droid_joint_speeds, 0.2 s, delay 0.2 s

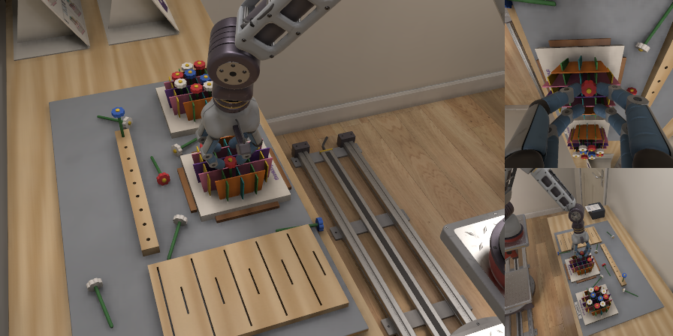R joints 37 29 112 -21 33 -20, 672 -370 111, 0 -24 -97, 100 -1 0, 19, tips 18 -17 147, 18 18 147, -18 15 146, -18 -15 146. Torso joints 438. Base. Camera 862 333 777, -23 -68 -70, -95 32 0

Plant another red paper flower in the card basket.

[0.00, 0.00, 0.00, 0.00, 0.00, 0.00, 0.97, 0.000, 0.000, 0.000, 0.000, 0.000, 0.000, 0.000, 0.000, 0.000, 0.000, 0.000, 0.000, 0.000, 0.000, 0.000, 0.00]
